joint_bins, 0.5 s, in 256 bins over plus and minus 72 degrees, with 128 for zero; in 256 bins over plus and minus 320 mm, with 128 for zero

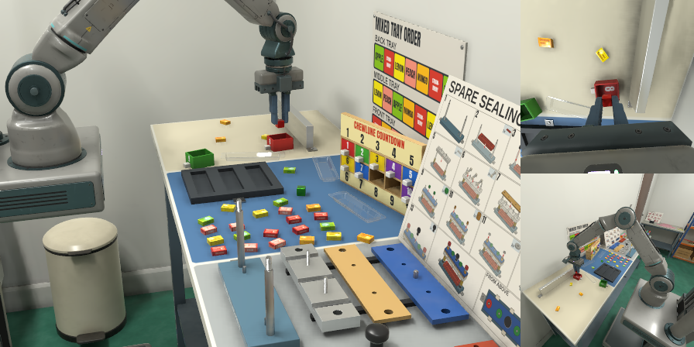R joints 0 41 18 92 -16 50 -74, 607 118 77, 0 0 -100, 99 13 0, 17. Torso joints 504. Base. Camera 205 -1472 558, 20 91 -36, 97 -22 -3

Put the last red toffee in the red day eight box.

127 135 126 129 126 120 130 28 128 128 128 128
